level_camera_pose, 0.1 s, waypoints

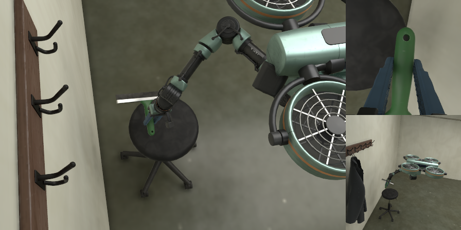R -13 1362 594, -31 95 -4, -91 -31 -27, 29. Camera 2102, 5 91 42, 100 -6 0
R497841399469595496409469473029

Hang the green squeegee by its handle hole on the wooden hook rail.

R496838398465594496408465481000
